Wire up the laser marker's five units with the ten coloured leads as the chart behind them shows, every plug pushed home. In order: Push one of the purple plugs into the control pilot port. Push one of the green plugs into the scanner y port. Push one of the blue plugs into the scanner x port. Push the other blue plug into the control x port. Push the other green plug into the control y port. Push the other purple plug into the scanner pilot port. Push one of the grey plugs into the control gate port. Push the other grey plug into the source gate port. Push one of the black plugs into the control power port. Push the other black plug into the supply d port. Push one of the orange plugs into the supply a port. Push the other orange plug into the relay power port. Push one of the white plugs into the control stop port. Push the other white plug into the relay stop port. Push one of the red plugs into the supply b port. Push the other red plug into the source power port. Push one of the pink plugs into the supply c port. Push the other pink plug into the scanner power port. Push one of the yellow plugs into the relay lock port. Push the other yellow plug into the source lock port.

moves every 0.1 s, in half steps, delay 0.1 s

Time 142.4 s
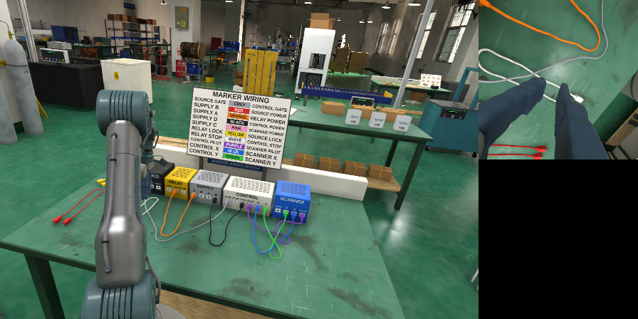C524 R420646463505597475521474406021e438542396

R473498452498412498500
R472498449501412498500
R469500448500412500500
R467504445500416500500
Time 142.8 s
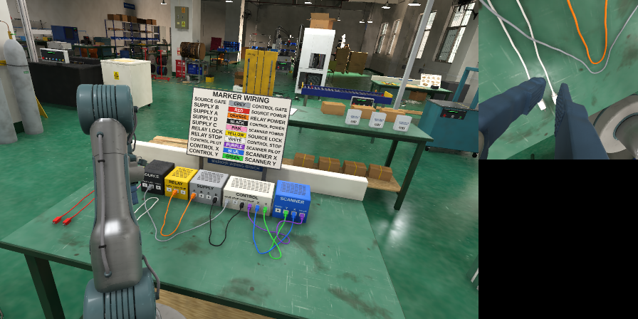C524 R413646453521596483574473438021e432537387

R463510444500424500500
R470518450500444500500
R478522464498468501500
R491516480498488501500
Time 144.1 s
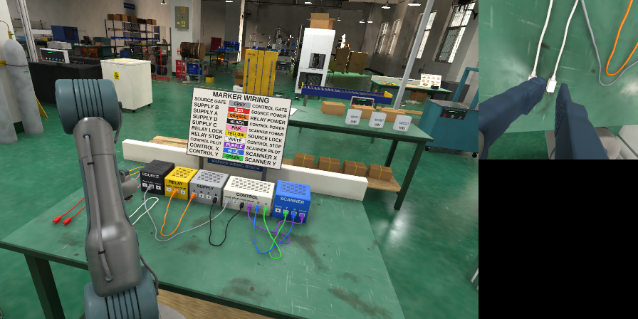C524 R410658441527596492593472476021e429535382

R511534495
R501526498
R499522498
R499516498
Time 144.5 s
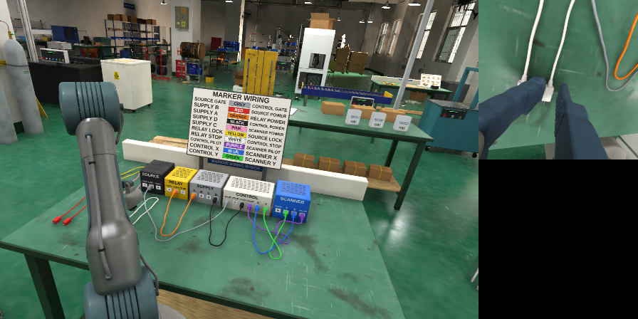C524 R412666440527596492593472475021e428537385

R502512499
R500506500
R498506499
hold
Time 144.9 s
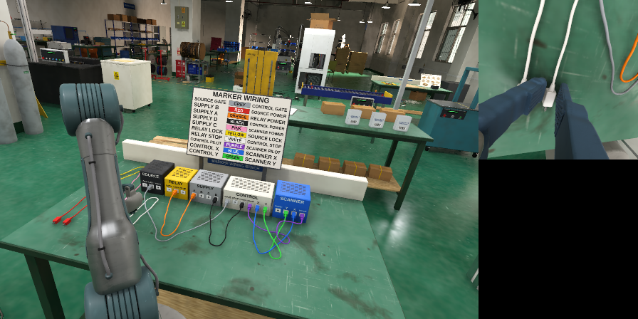C524 R412668441527596493593472476019e427538386

hold
R499502498500502500481
hold
hold
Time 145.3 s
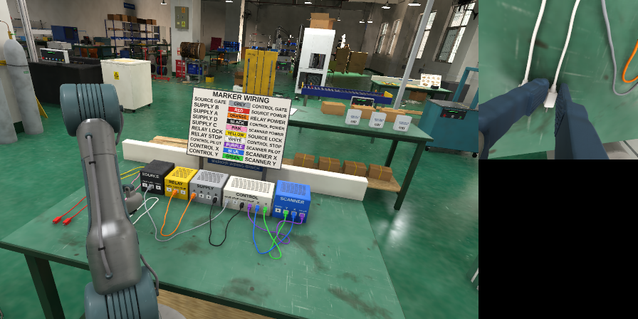C524 R412668441526596492593473475014e427538386

hold
hold
hold
R501474497
R505446496502506499500
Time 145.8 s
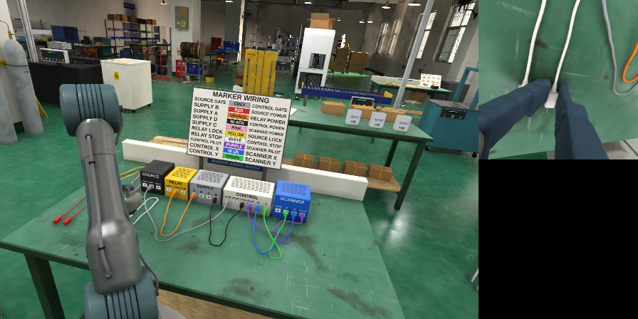C524 R411668440527596492593472475013e427538385

R522414485503524501500
R544400473501544504500
R563402463500560504500
R574414456500568504500
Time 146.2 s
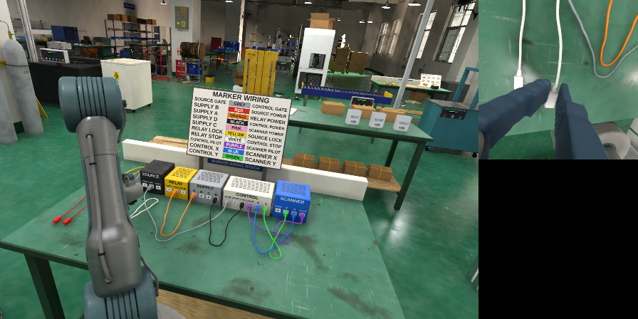C524 R417650437522597489586475455013e438530373

R579426456502576503500
R584432460503580503500
R590446473501582501500
R597460487503582502500
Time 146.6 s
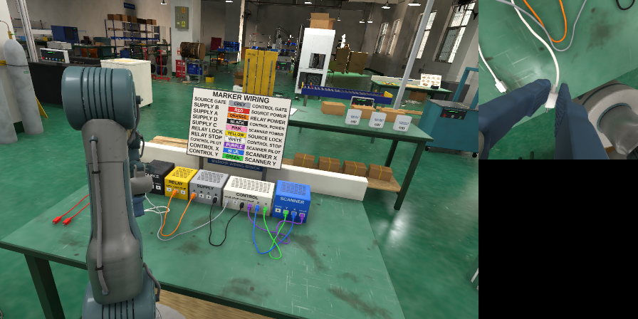C524 R436634428509598481543480412013e449525359

R599478504504584500500
R600490514504586499500
R598498525504586497500
R597504527506584496500
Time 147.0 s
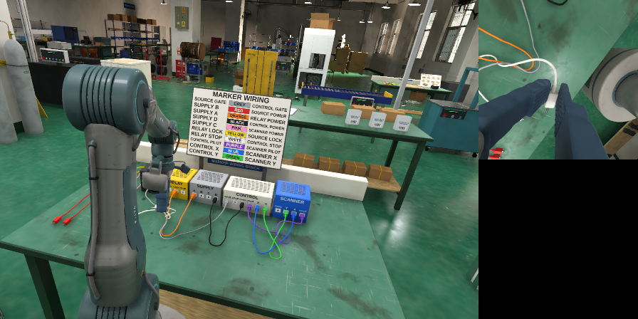C524 R454632430497598482492482402013e454525357

R597508530505584495500
R599510533505586496500
R595514542506586494500
R593520553505584494500
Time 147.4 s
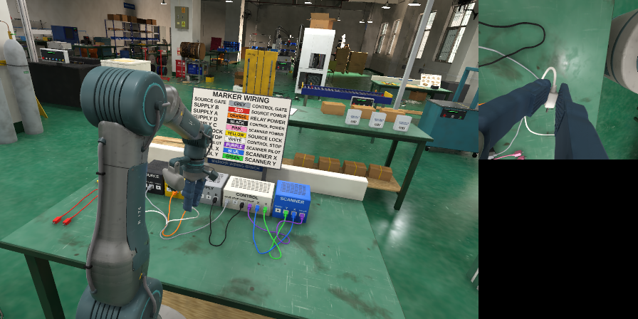C524 R475633437490599490436486425013e459526363

R585530565503582491500
R577540575503580492500
R567548584502578492500
R560552590503574492500
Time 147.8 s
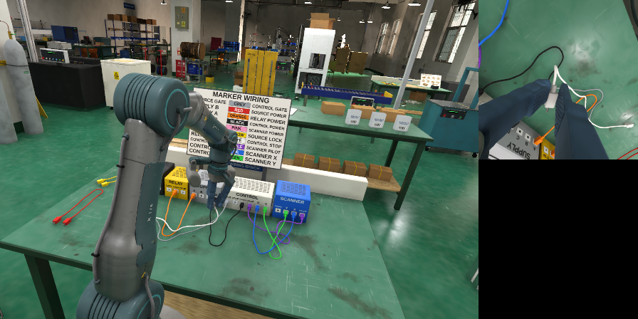C524 R492640451491600497404490473013e467532377

R555560594501566492500
R549566591502556494500
R534564572502534496500
R520556552504514497500
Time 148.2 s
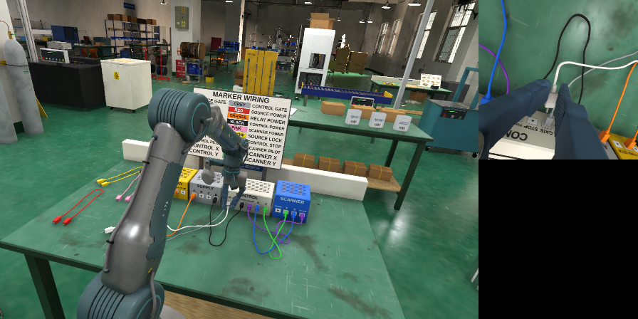C524 R504655471494600500402494519013e475542395

R509536537
R504518528
R501506516
hold
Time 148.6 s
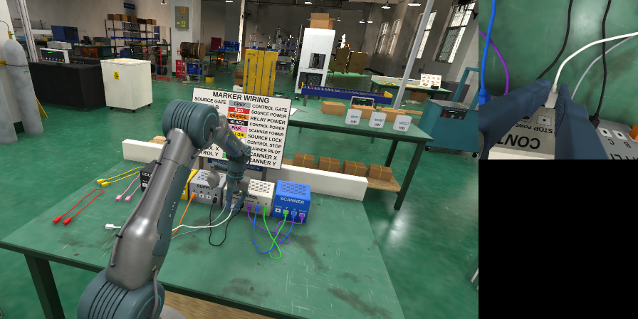C524 R505660477495600501402495520013e477547400

hold
hold
hold
hold
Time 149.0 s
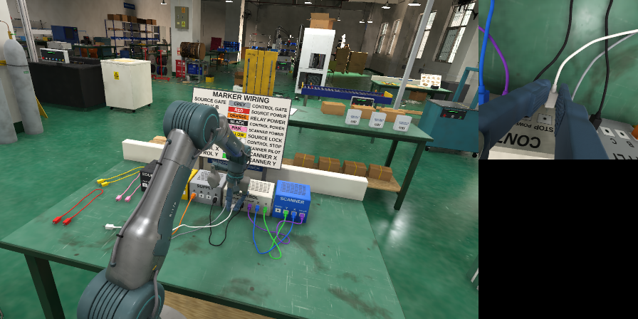C524 R505661477495600501402495520013e477547400

R498496498
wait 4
R498498500
R498498502
R499498504
R499498506500500498500
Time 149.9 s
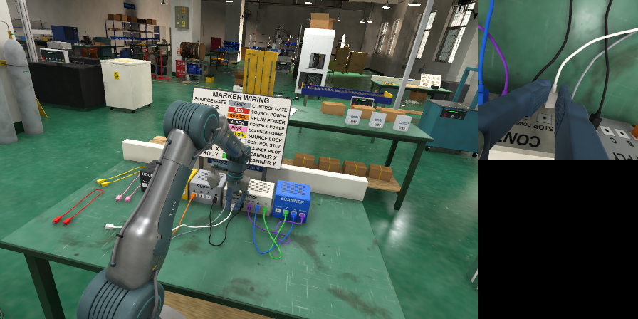C524 R505661478495600501402495520013e477547401

R499498506
R500496508
R500496508
R500498510
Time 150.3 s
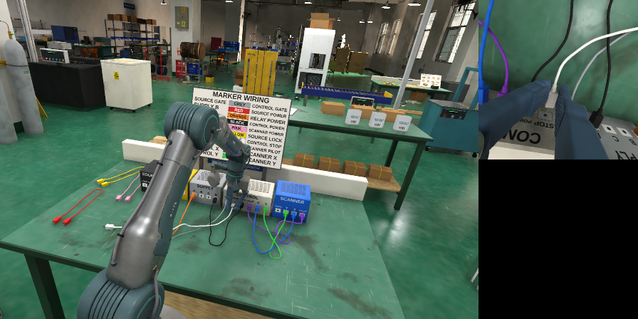C524 R506661480496600501402495520013e477548402

R500498510
R500496508
R500496510
R501498512
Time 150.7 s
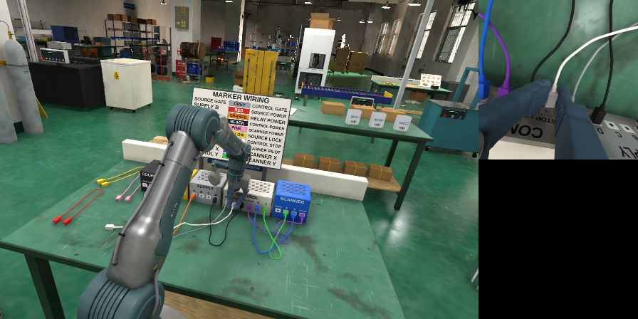C524 R506661482495600500402495520013e478550404

R501498514
R501496512
R501498514
R502498518
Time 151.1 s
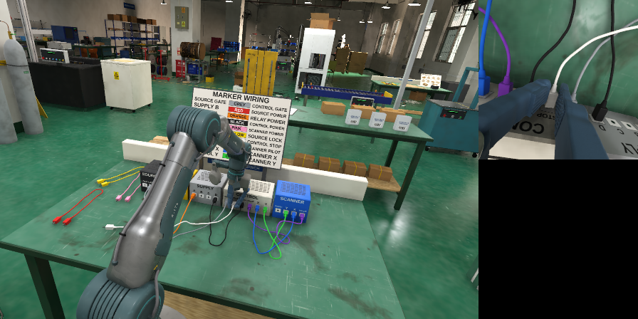C524 R506661483495600500402495520013e478551405

R501498516
R500498510
R498498500
R497498497
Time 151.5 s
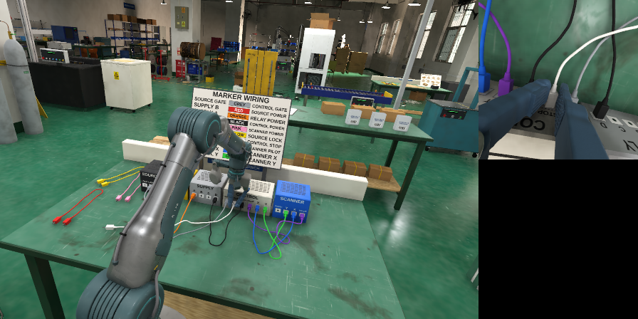C524 R506661484495600500402495520013e478551405

R497496495
hold
R497496495
hold
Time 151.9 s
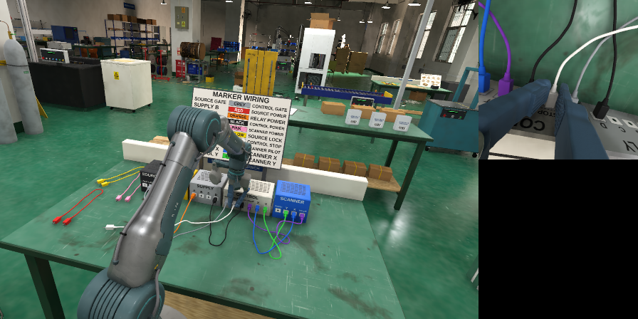C524 R506661484496600501402495520013e478551405

hold
R498496498
R498496502500500500510
R498496502500500500504
hold
R502498500
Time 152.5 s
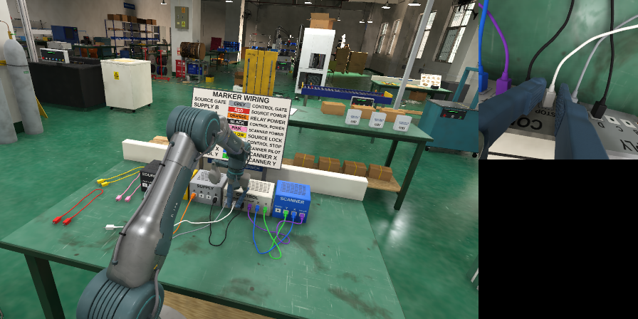C524 R506661484495600501402495520016e478551405

R499494496
R497482495
R496468491500500500504
R488450484500494500500
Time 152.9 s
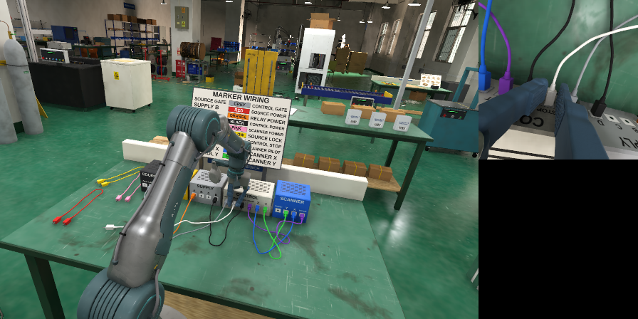C524 R506657483495600501402495520018e477550404

R476440474500486502500
R442442465501468504500
R410458458501452504500
R392476458499440506500
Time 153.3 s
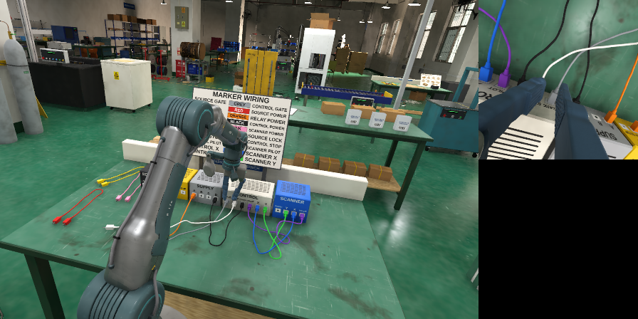C524 R495647477493600500400493499021e471542395

R390490462498434506500
R392498463497430508500
R392498463496426507500
R396498464495424507500
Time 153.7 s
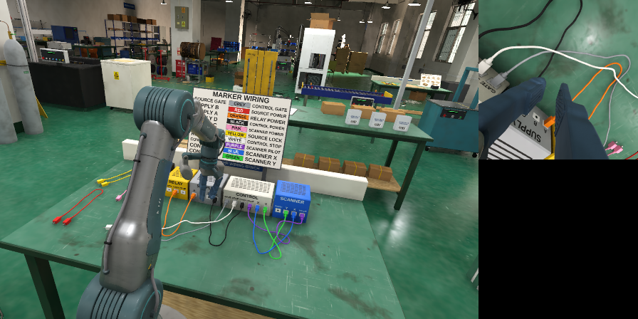C524 R472646470491599495414489451021e462537390

R399498464493422508500
R399498464492422507500
R401498466494422506500
R401498464494422505500
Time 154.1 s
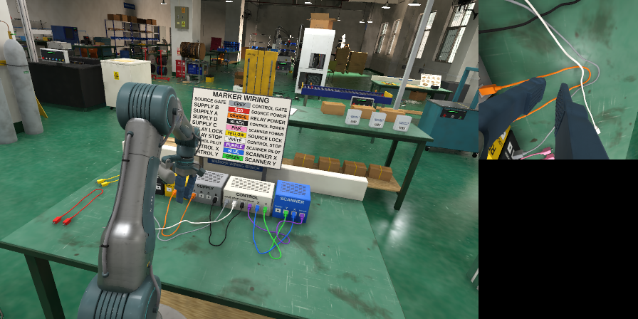C524 R451646463493599485455484412021e454536389

R401498465490422503500
R399498465490424502500
R398500465492426502500
R397498464494430500500
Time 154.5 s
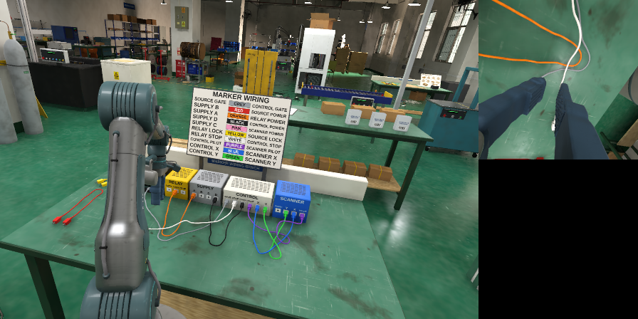C524 R430646456503597478508477403021e443536388

R396498464494434500500
R395498464494440501500
R400498466494450500500
R418498473496466500500
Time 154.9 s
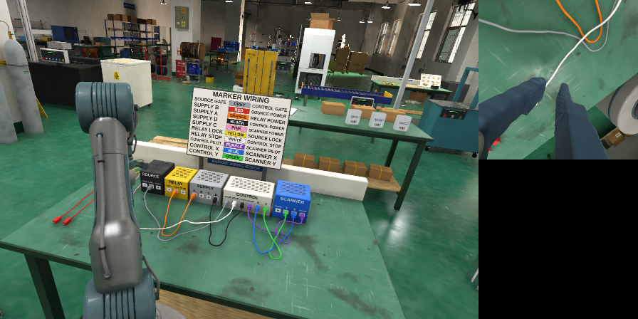C524 R408646449514596477549473417021e432537387

R441498479499482502500
R472498488
R492496495
hold
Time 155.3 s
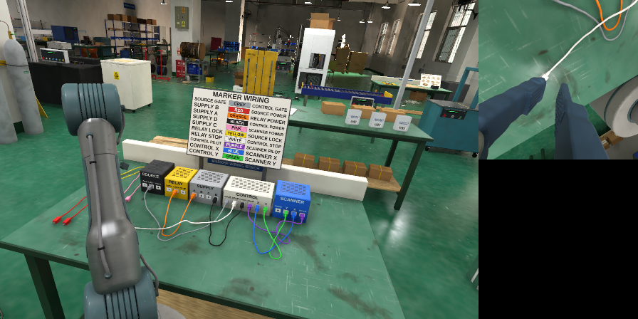C524 R399646446516596478556473422021e428538386

hold
R503498499500500500500
hold
R501508496500510500500
R498528489500524500500
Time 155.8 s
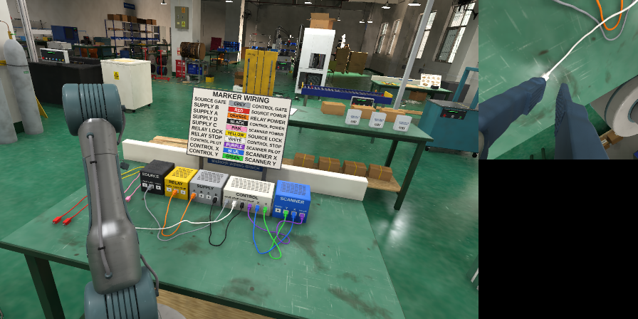C524 R399646447516596478555473421021e428538387

R497550486500544500500
R494564485500562500500
R494564489500560500500
R496552493500540500500
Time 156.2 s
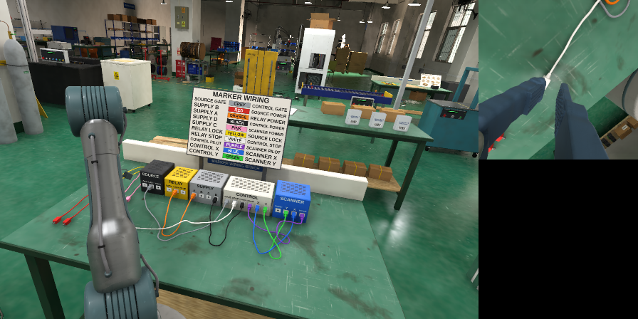C524 R398658444507596473524472407021e428541391

R499540496500520502500
R500528500502508502500
R502520500
R502514500
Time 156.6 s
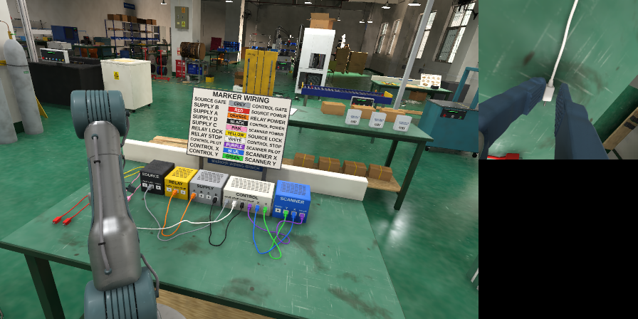C524 R398666444503596473511472405021e427543395

R502508500
R502504500
R502502500500500500479
hold
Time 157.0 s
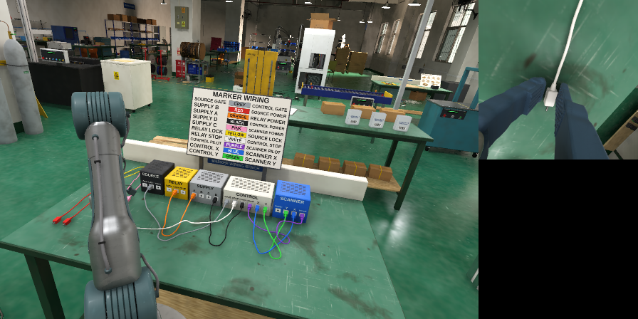C524 R398668444503596473511473404021e426544396

hold
hold
hold
hold
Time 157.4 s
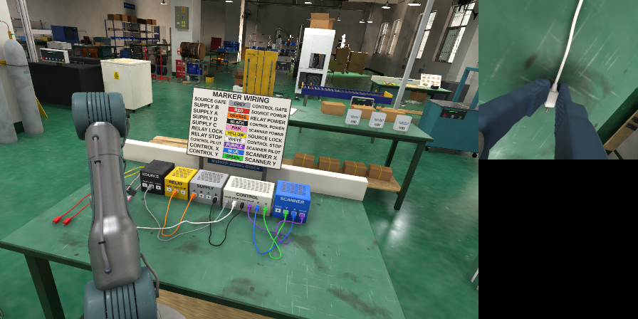C524 R398669444503596473511473404014e426544396

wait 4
R504496498
hold
hold
hold
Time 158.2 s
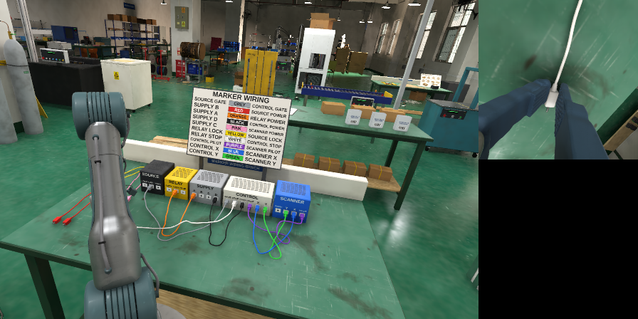C524 R398668444503596473511473404014e427544396

R502476498
R506452501500504500500
R523434514500526500500
R542434529500550500500
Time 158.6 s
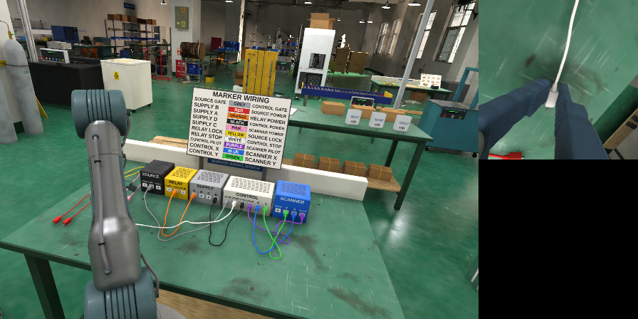C524 R400661445501596473504473404014e429541393

R557448545500566500500
R563470548502574500500
R563484549502578500500
R562490549502580499500
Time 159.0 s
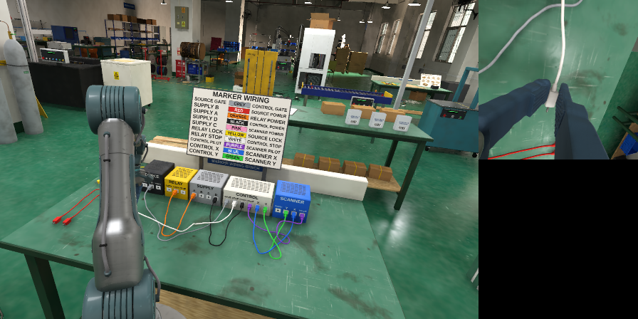C524 R412653455488596476455473415014e439539393

R561494548502580499500
R562494548502580499500
R562494548503580497500
R563494549502580497500
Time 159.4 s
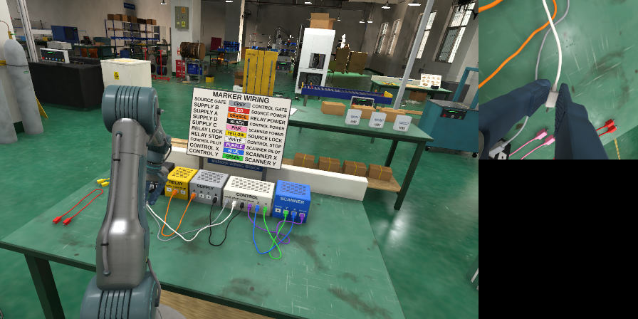C524 R425652466477597487415474454014e447539393

R565496553501580498500
R570498557501578498500
R573508561500568498500
R568520562502554498500
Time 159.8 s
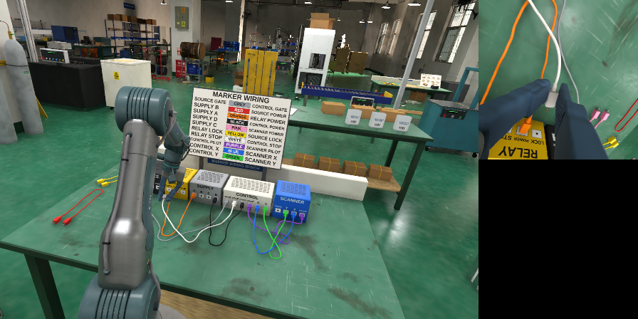C524 R440653478475597501403475506014e454540396

R545530552502532498500
R519534537
R506526527
R503514522
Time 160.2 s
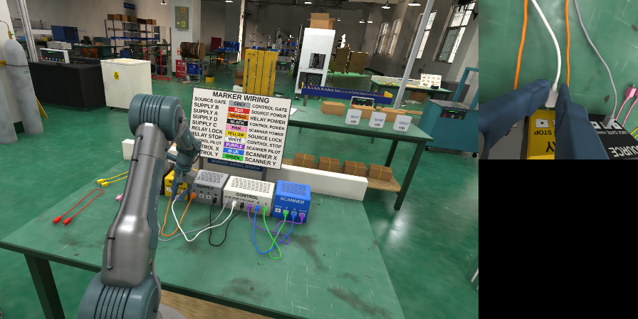C524 R446660487476597504405476520014e456546403

R503504512
hold
hold
R498496499
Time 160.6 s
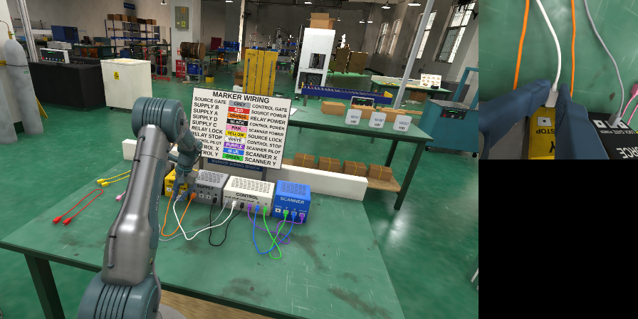C524 R447660489476597505405476519014e456547405

hold
R500498502
R501498506
R500498508
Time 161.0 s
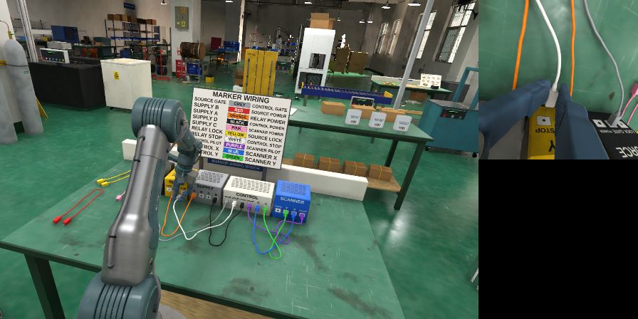C524 R447661490476597505405476519014e456547405

R500496510
R500498508
R502498508
R502498508
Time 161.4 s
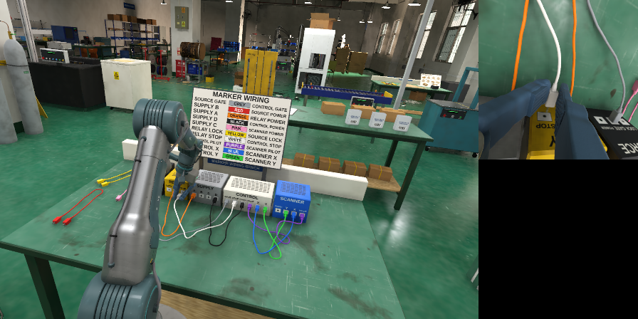C524 R447660492476597505405476519014e457548407

R502496510
R502498510
R502498508
R502496508
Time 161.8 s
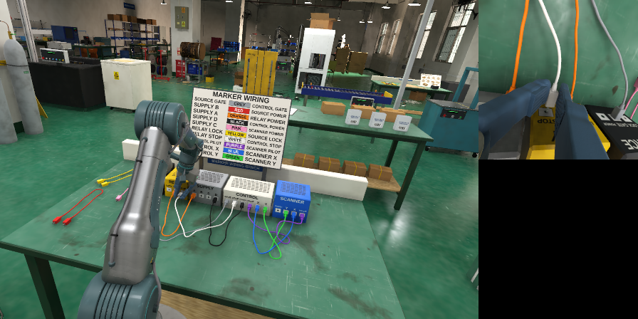C524 R447661494476597504405476519014e457550408

R502496510
R501496514
R501496514
R501496512
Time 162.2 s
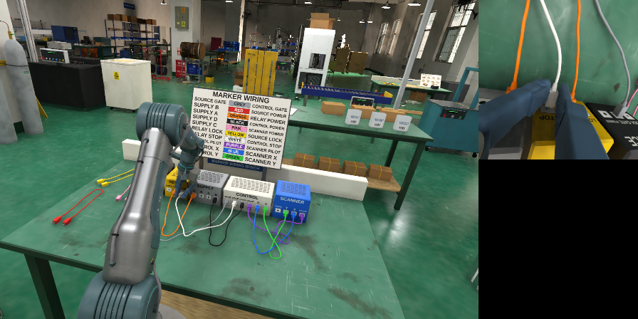C524 R448661496476597504405476520014e457551410

R501496514
R502496516
R502496518
R500496510
